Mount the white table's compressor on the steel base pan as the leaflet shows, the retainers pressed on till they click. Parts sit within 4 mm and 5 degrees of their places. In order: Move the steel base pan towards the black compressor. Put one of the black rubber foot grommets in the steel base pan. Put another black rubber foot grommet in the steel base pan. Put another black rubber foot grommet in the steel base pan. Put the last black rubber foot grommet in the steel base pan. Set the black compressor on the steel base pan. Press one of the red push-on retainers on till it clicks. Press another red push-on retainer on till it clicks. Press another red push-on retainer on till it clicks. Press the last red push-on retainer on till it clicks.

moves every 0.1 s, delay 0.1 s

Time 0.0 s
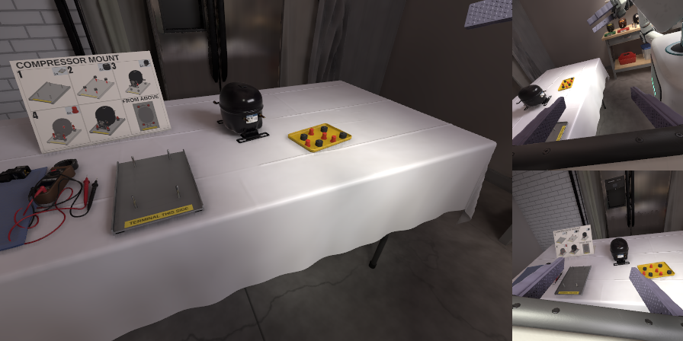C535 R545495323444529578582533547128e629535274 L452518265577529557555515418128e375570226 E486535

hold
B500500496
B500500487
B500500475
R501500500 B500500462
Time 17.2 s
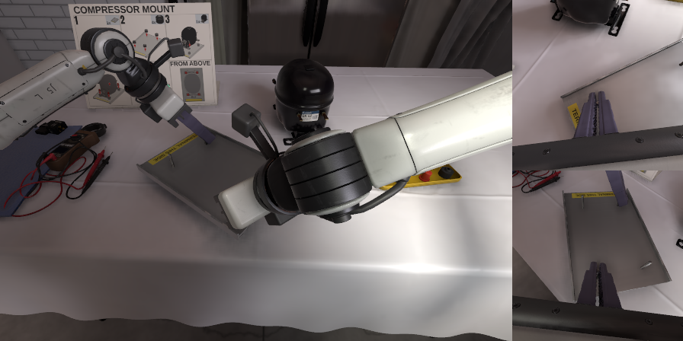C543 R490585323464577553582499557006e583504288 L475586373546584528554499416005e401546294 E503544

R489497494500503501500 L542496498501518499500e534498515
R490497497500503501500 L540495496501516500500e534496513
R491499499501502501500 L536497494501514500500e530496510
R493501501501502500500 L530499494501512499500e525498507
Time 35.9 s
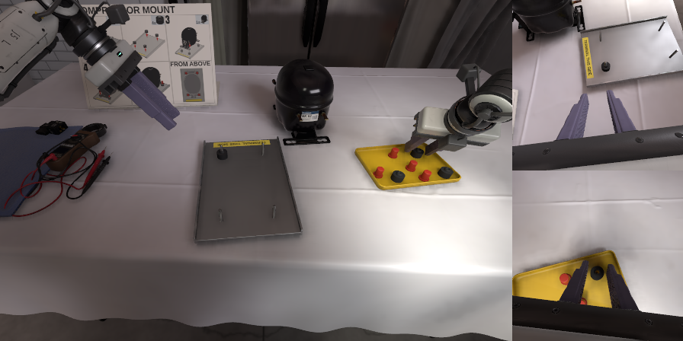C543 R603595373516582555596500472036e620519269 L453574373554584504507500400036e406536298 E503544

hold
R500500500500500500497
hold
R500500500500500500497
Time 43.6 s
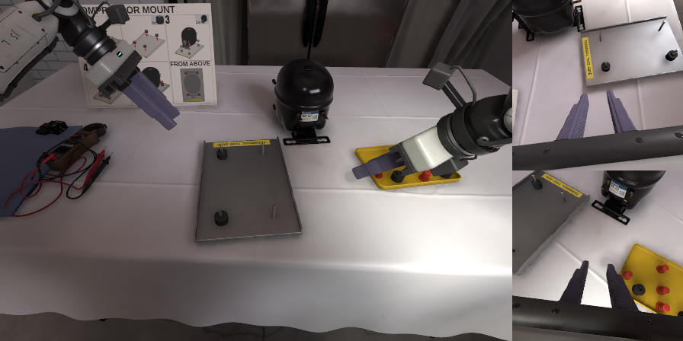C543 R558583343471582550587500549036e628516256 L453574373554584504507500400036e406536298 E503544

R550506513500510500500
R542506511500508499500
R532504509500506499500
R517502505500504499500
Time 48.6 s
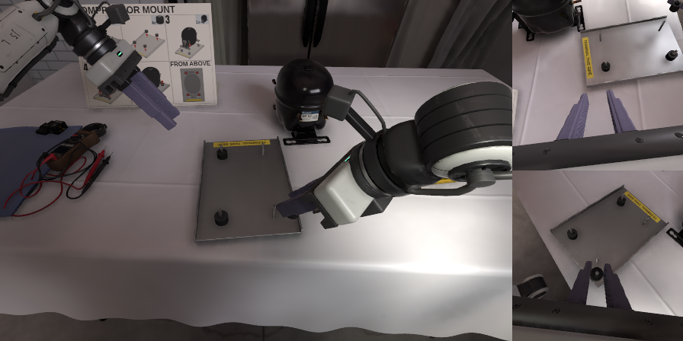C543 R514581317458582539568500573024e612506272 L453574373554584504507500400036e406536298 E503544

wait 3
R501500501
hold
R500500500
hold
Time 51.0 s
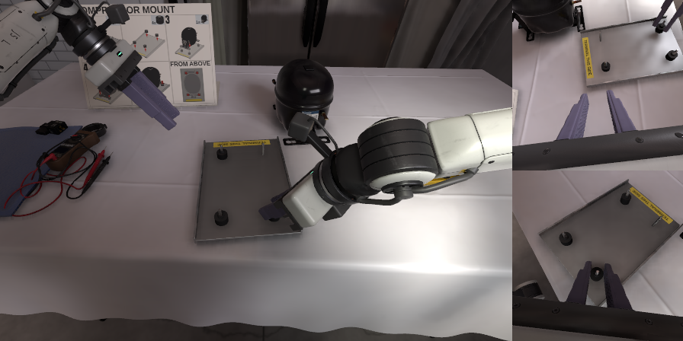C543 R507592323458582539568500573025e604511281 L453574373554584504507500400036e406536298 E503544

hold
hold
hold
hold
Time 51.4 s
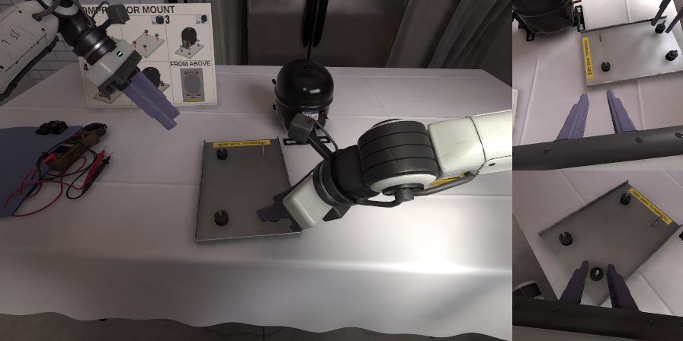C543 R507592323458582539568499573036e604512281 L453574373554584504507500400036e406536298 E503544

R503492499
R507479497500501500500e507486489
R517470501500505500500e513483482
R531469509500511500500e519486476
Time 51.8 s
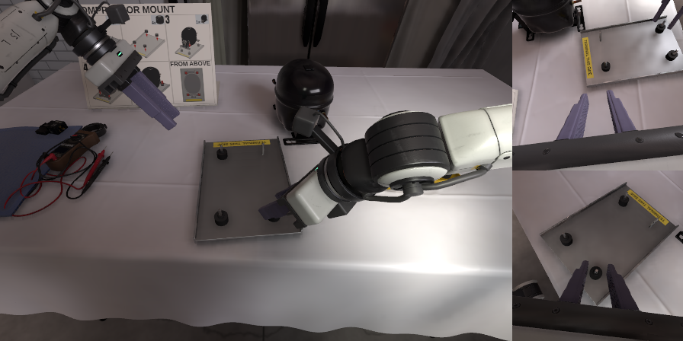C543 R508588323458582540569500573036e606509279 L453574373554584504507500400036e406536298 E503544

R541475515499516500500e521493476
R545484518499519500500e520496478
R546493519500519500500
R546499519500519499500
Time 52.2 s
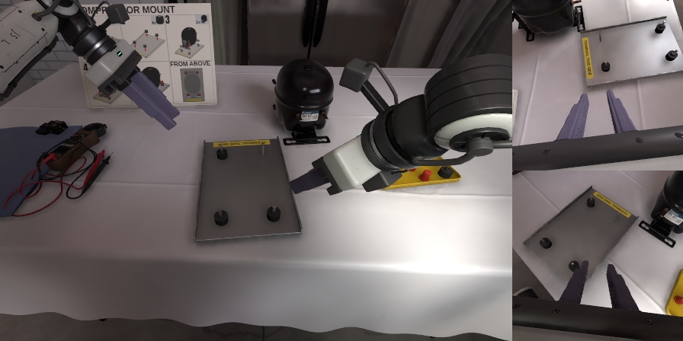C543 R524577328468582547583500556036e614505269 L453574373554584504507500400036e406536298 E503544

R547504519500519499500
R548506518500519500500e512506487
R549507518501519500500e511505487
R550507517501519499500
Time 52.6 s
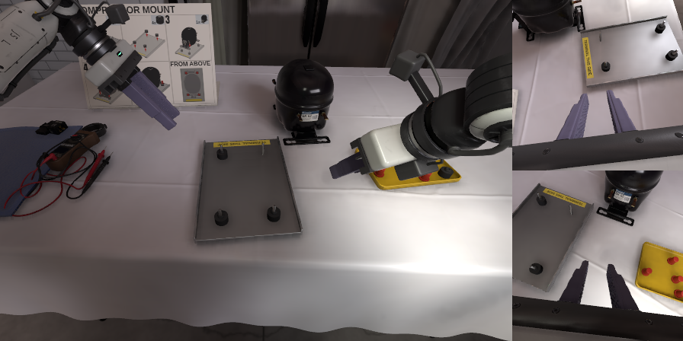C543 R545578336482582554595501530036e621508262 L453574373554584504507500400036e406536298 E503544

R550507516500519499500
R551506515500519500500
R551505514500518500500e507506491
R551504513500518499500e505503493
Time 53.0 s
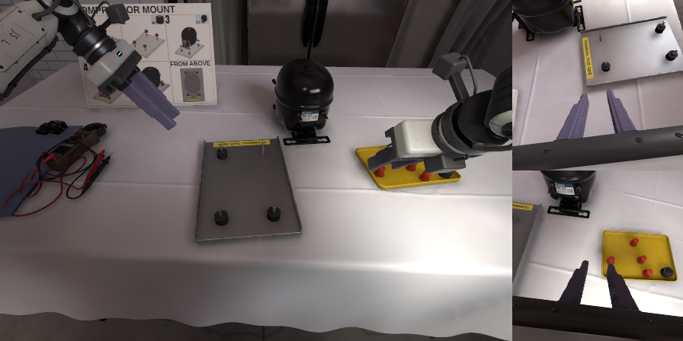C543 R567581344498582557600500502036e625512258 L453574373554584504507500400036e406536298 E503544

R551502512500519499500e504503495
R552502511500519500500
R551502510500519500500e505511497
R550503509500519499500
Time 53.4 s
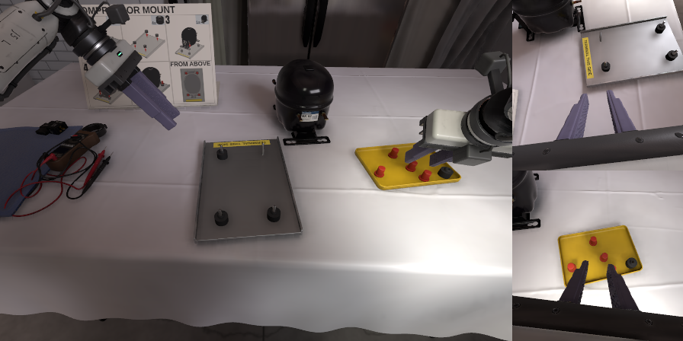C543 R590582349514582555597500474036e627514255 L453574373554584504507500400036e406536298 E503544

R544503508500517499500
R535503507500513500500
R523502505501508500500
R510501503501504499500
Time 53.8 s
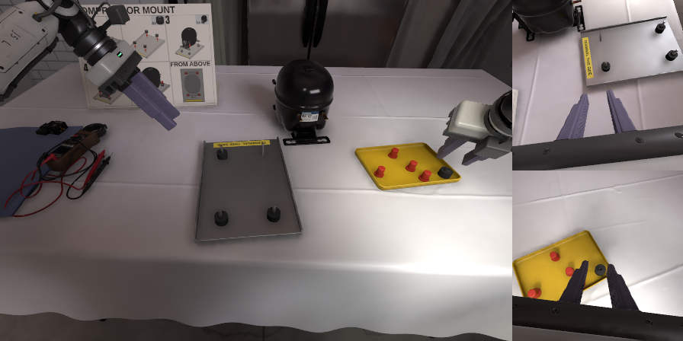C543 R609584353528582550587500451036e628517255 L453574373554584504507500400036e406537298 E503544

hold
R499500500
hold
hold
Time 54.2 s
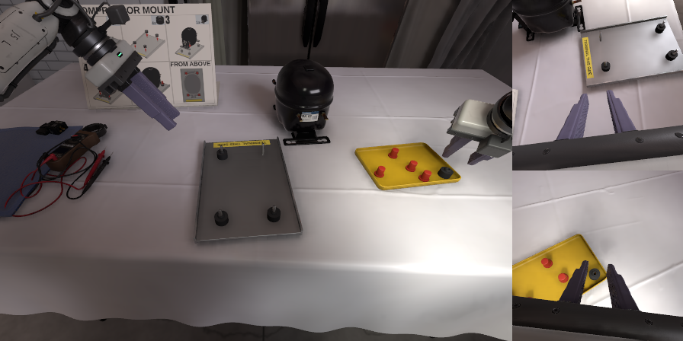C543 R612584353530582549585500448036e628518256 L453574373554584504507500400036e406537298 E503544

R500510503
R501520506
R501522505
R500518502
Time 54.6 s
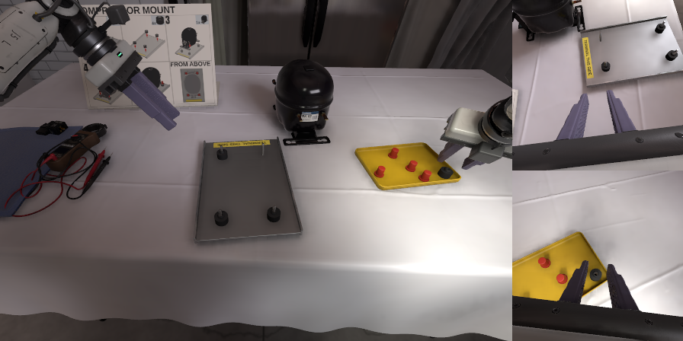C543 R612590355530582549585500448036e628519257 L453574373554584504507500400036e406536298 E503544

R499510500
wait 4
R500500500500500500497
R500500500500500500496
hold
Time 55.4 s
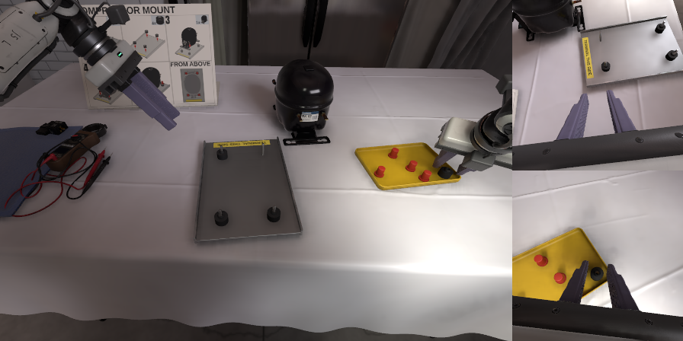C543 R612593355530582549586500448036e627521258 L453574373554584504507500400036e406537298 E503544

hold
hold
R500500500500500500497
hold
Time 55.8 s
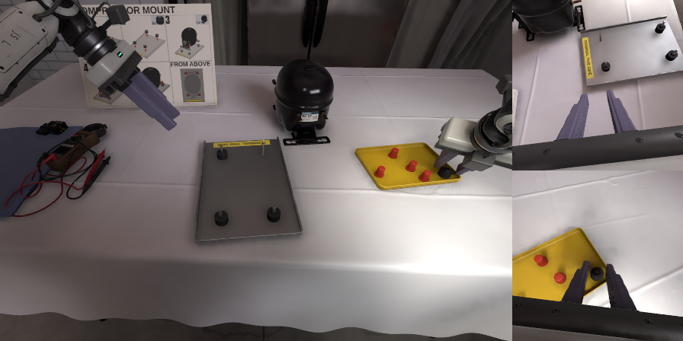C543 R612593355530582549586500448029e627521258 L453574373554584504507500400036e406537298 E503544

R500500500500500500497
hold
R500500500500500500497
hold
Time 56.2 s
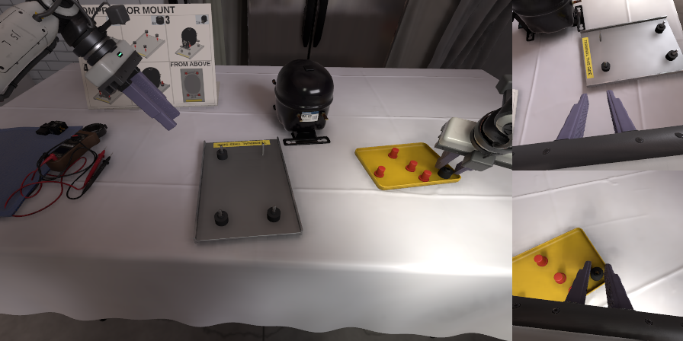C543 R612593355530582549586500448025e627521258 L453574373554584504507500400036e406537298 E503544

hold
R500500500500500500497
hold
R500498500
R498485500e499492498
R493471501500498500500e498487498
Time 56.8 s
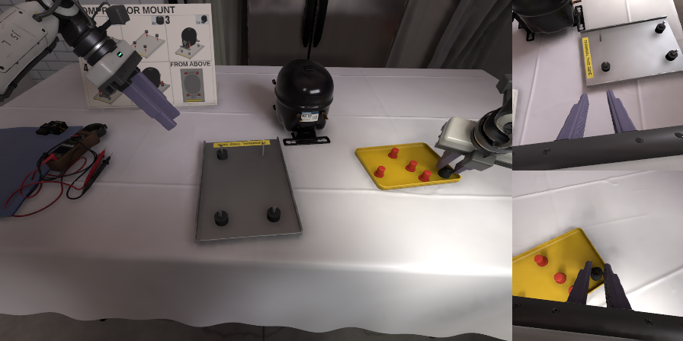C543 R612592355530582549586500448023e627521258 L453574373554584504507500400036e406536298 E503544

R478466503500495500500
R463469504500492500500
R452477505500490500500
R447485507500489500500
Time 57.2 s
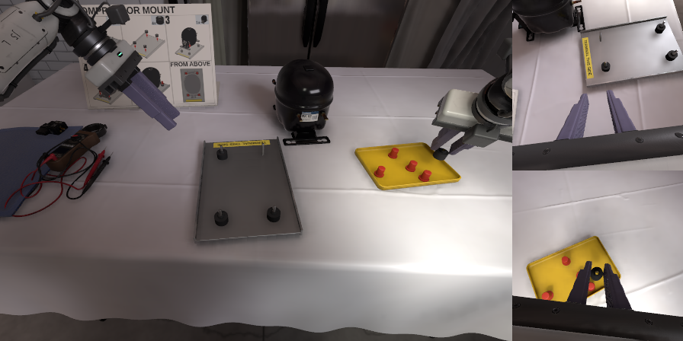C543 R600579356525582552590500456023e625515259 L453574373554584504507500400036e406536298 E503544

R445495507500489500500e481488521
R444500507500489500500
R444502506501488500500
R444504505501487500500
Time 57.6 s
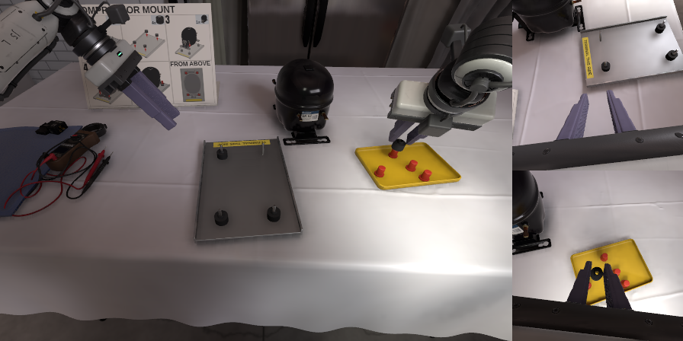C543 R575576359517581556596500472023e618510268 L453574373554584504507500400036e407536298 E503544

R443503504500487500500e478495520
R443503504500486500500e476495520
R443501504500485501500e477497518
R443501503500485501500e477498517
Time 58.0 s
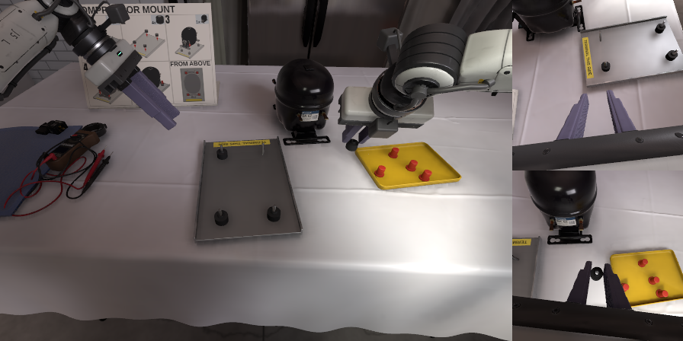C543 R551578361505581558600499492023e608508277 L453574373554584504507500400036e407536298 E503544

R443500502500484500500
R443500502500482500500
R443502503500482501500
R445505502499483501500
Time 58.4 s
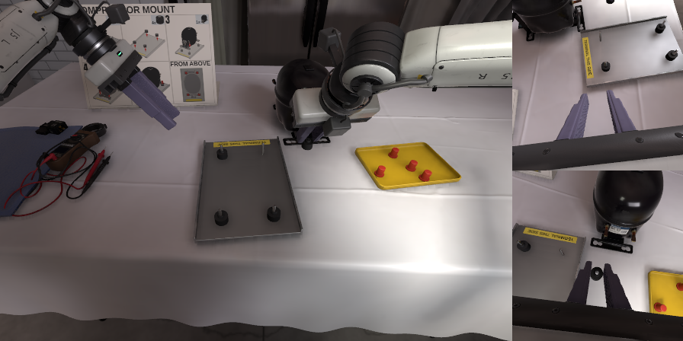C543 R525578362491581557598499517023e597508285 L453574373554584504507500400036e406536298 E503544

R454504502499486500500e474503513
R466502502500490500500
R482501502
hold
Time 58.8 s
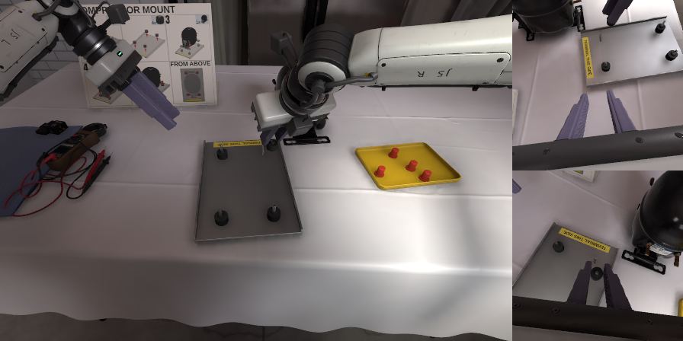C543 R507579363480582554594499535023e586510291 L453574373554584504507500400036e407536298 E503544

hold
hold
R500500500500499500500
hold
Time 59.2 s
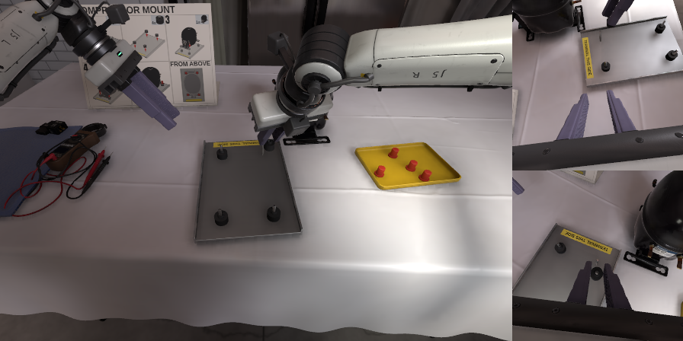C543 R507579363480582554594500535023e585511291 L453574373554584504507500400036e406536298 E503544

R499500505
R495501514
R492503519
R492505518
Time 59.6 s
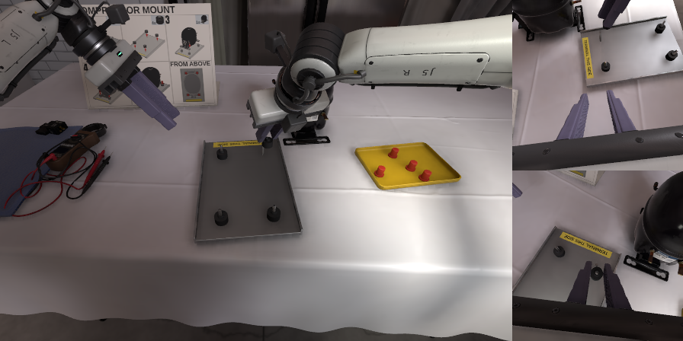C543 R505580367480582553593500536023e583512292 L453574373554584504507500400036e406536298 E503544

R495506512
R498507506
R499510502
R500514500
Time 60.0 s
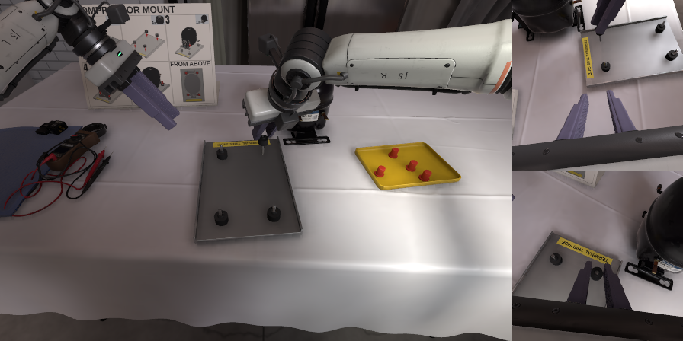C543 R503583372480582553593500536023e579515294 L453574373554584504507500400036e406536298 E503544

R500517499
R500518500
R500515500
hold
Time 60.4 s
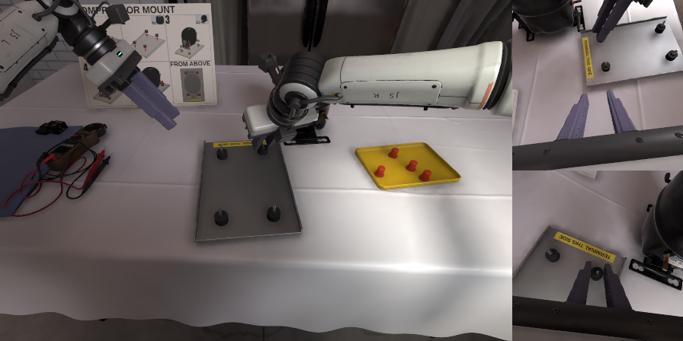C543 R503590371480582554593500536024e579518295 L453574373554584504507500400036e406536298 E503544

hold
R500500500500500500496
R500500500500500500508
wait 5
R500500500500500500511
hold
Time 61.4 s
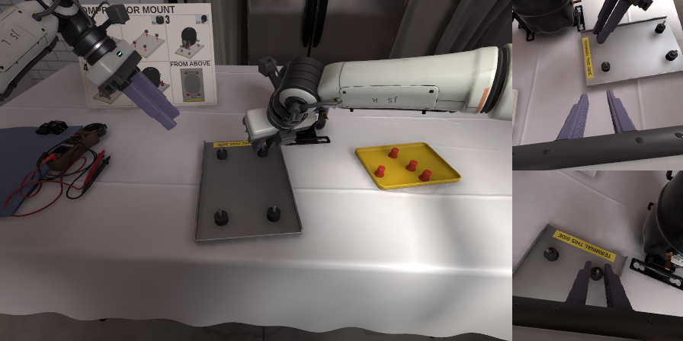C543 R503591371480582554593500536025e579519295 L453574373554584504507500400036e406536298 E503544

hold
hold
R501494498
R503483495
R509473492500501500500
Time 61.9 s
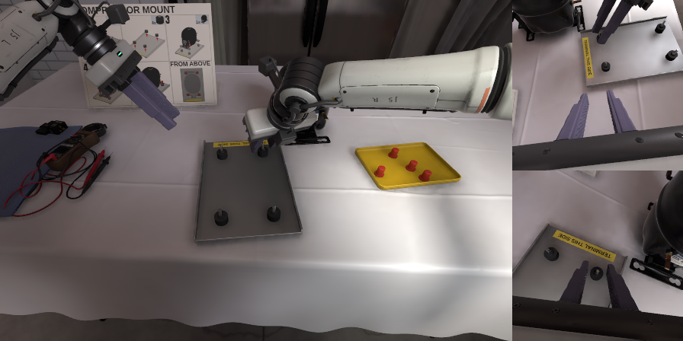C543 R504590371480582554593500536036e579518295 L453574373554584504507500400036e406536298 E503544

R519469489501502501500e522479487
R529468487502502501500
R533469486502502501500
R533470486502503501500
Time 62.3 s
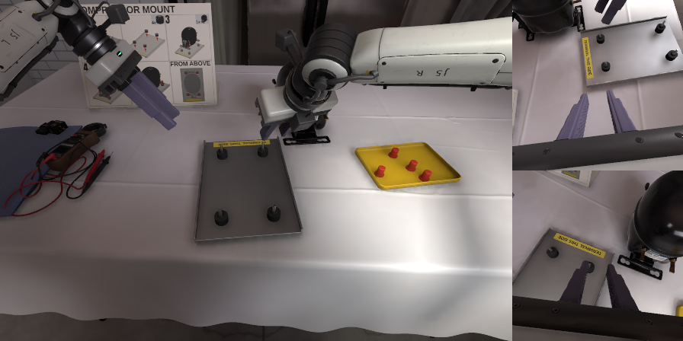C543 R512577367480581556594500534036e588510290 L453574373554584504507500400036e407536298 E503544

R533470486502503500500
R532470486502502500500
R532471487502502501500
R528475488502502501500
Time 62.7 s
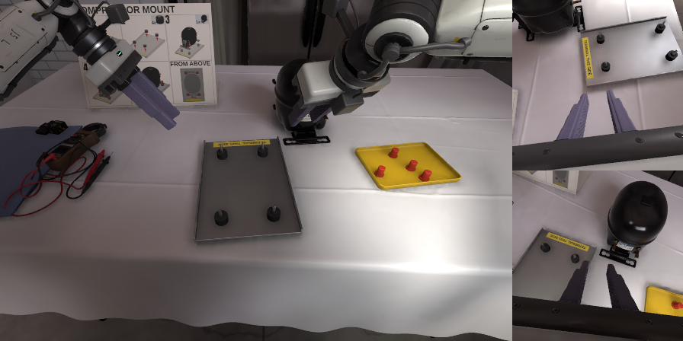C543 R526564360481578559595500530036e602505280 L453574373554584504507500400036e407536298 E503544

R523481491501502500500e516493482
R514488494
R506495498500501500500
R501499500
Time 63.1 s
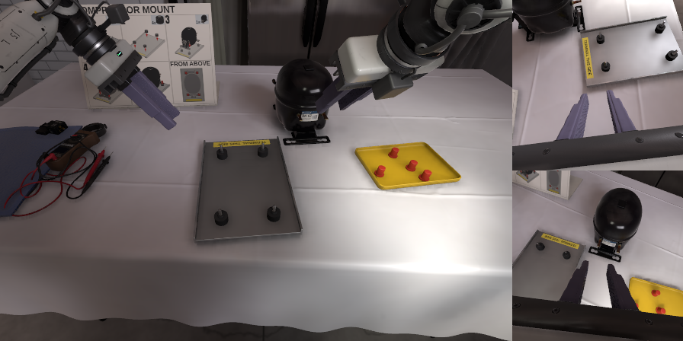C543 R536555356482577562596500528036e610503272 L453574373554584504507500400036e407536298 E503544

hold
hold
hold
B501500500
B509500500
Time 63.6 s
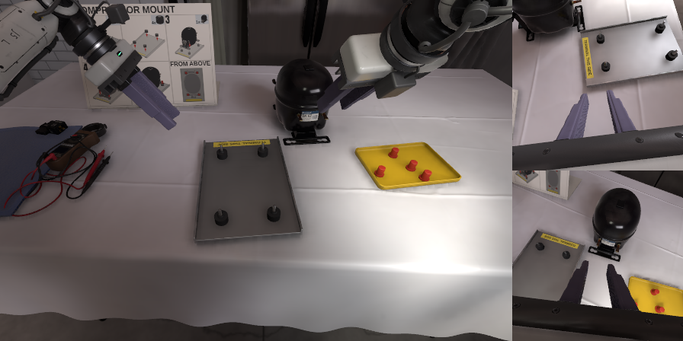C543 R536555356482577562596500527036e610503272 L453574373554584504507500400036e406536298 E503544

B524500500
B539500500
B548500500
B550500501
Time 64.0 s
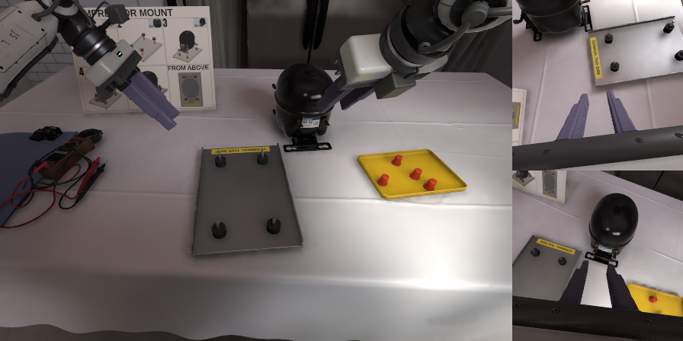C543 R536555356482576562596500527036e610503272 L453574373554584504507500400036e406536298 E503543

B545500501
B534500500
B518500500
hold
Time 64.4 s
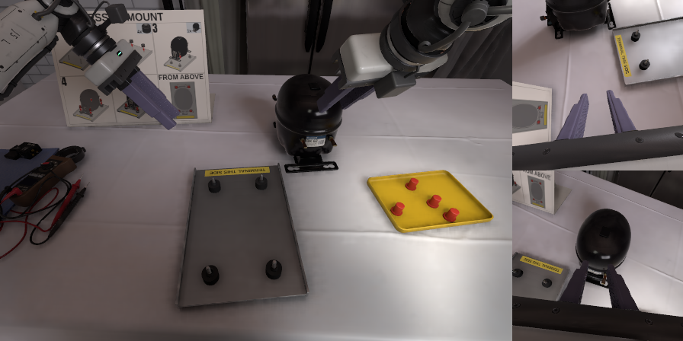C544 R536555356482577562596500527036e610503271 L453574373554584503507500400036e407536298 E503544

R500498498
hold
hold
hold
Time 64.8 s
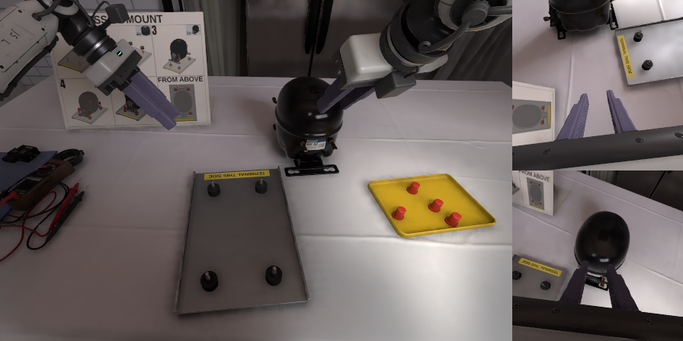C543 R536555356482577562596500527036e610503272 L453574373554584504507500400036e407536298 E503544

hold
R503496509501496500464 L508502501500500499540
R508493518501491500500 L516505501500500498540
R517495523501486501500 L523508502500500498540
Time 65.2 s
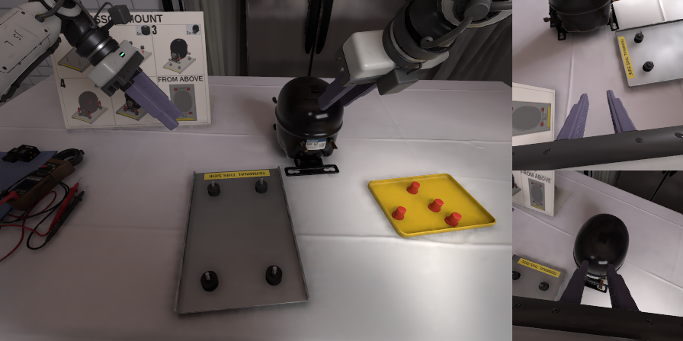C543 R537554359480576562595500531036e611504272 L456575373555583504507500400036e407537298 E503544

R525499524502484501500 L527508503500499497540
R536504520503484502500 L531509503500499497540
R541507513503483502500 L532510503501499496528
R542507509503483501500 L532510503501499496500
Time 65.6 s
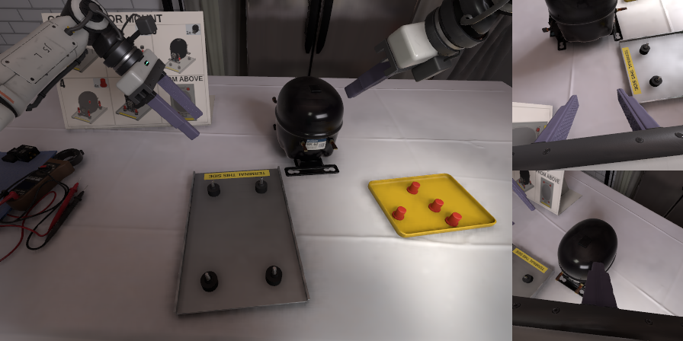C543 R550554368464574557585501553000e617512270 L468578374558581504508500400076e410540300 E503544

R536505509503483501500 L532510503501499496500
R525505513503483502500 L532510504501499496500
R512507519503483502500 L532510503500499496500
R497518524503484502500 L532510503500499496500
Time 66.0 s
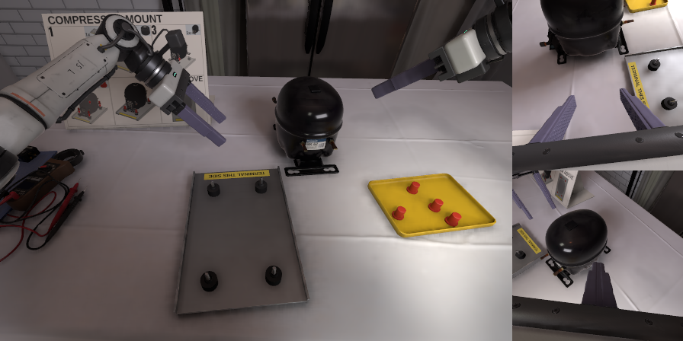C543 R563556373448570549569501572000e621521268 L482583376563577506509500400086e415544301 E503544

R489530525502486501500 L532510503500500497500
R489540522502490501500 L532510503501500497500
R492544517502493501500 L532509503501499496500
R497547512501495500500 L529509503501499496500
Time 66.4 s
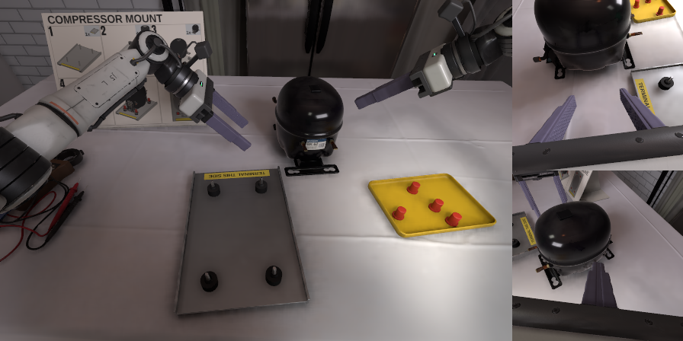C543 R560570383438568539554501584000e610530281 L496587377567574507510500400086e423547303 E503544

R499546508501497500500 L526508503500499497500
R500538506501498500500 L521507502500499498500
R500528504500498500500 L517505501
R500515502500499500500 L508503501501500499500
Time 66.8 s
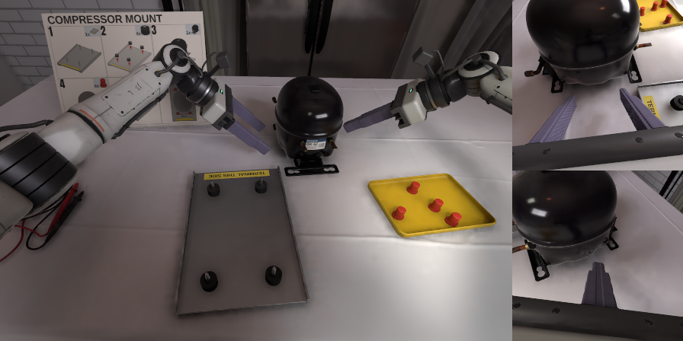C543 R559588386435567536549500587000e603540286 L507591378570571508511500401086e429549304 E503544

L502500501
hold
R500500500
R499501500 L501501500
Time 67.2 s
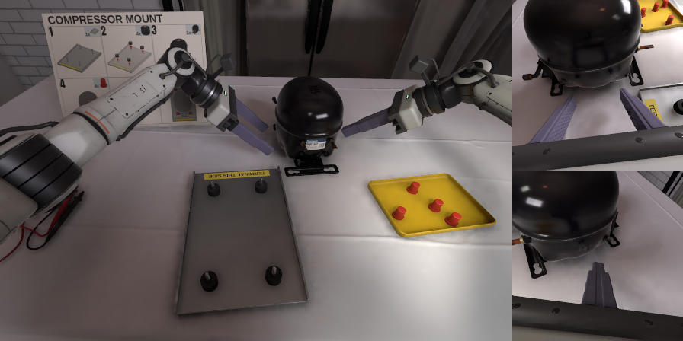C543 R559591386435567536549500587000e601542287 L508591378570571508511500401086e431550304 E503544

R493506500 L506506500
R487511499500499500500 L511512500500499500500
R484513499 L514513500
R484510499 L514510501
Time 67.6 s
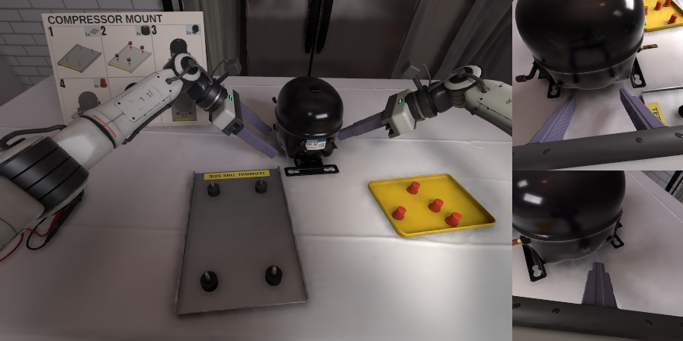C543 R555594386435567536548500588000e601543287 L511594378570571509512500401086e433551304 E503544

R486506499 L512506501
R489503499e500497501 L510503501
R491501499 L508500501
R494499499 L506499501
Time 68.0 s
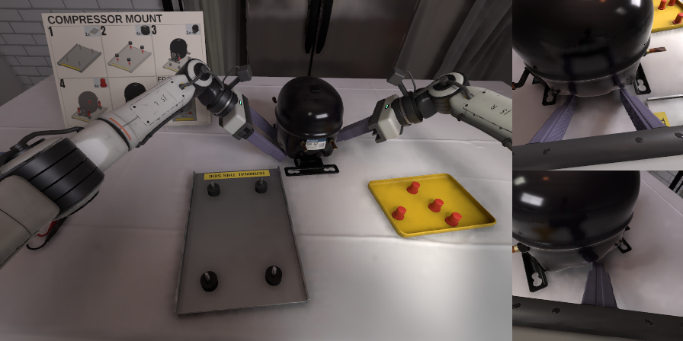C543 R550597386435567536548500588000e600544287 L516597378570571509512500401086e438551304 E503544

R494499499 L506499501
hold
hold
R491495499500498502500 L509496501500499498500
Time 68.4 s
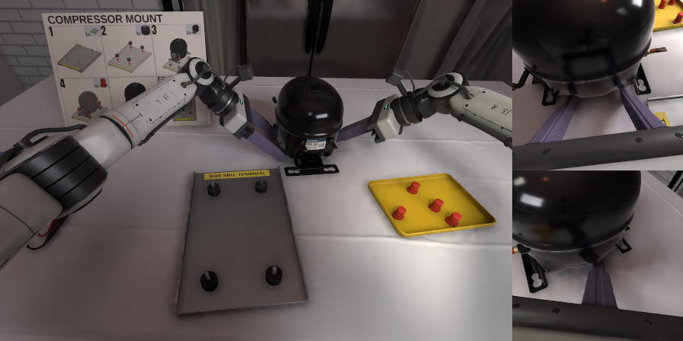C543 R550597386436567536549500587000e601543287 L516597378569571508512500401086e439551304 E503544

R489492499500498503500 L511492501501499497500
R487488499500499504500 L513487501501499495500
R485483498500499505500 L515483501501499494500
R483479498500498506500 L516479501501499493500
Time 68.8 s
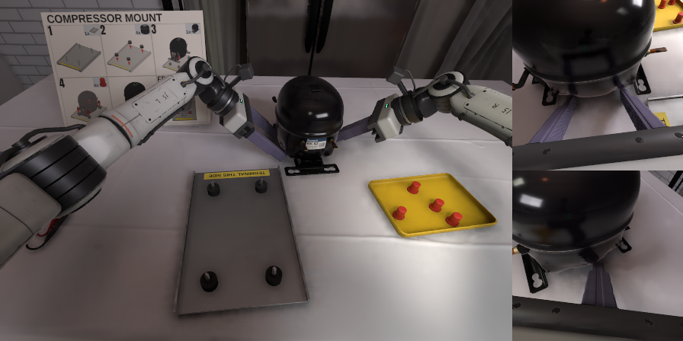C543 R549596385436568536549501587000e601543286 L516596378569571508512500401086e439550304 E503544

R482475498501498508500 L517474501501499492500
R481471498502498509500 L518471501501499490500
R481468497502497510500 L519468501502499488500
R479467497502497512500 L518466500502499487500
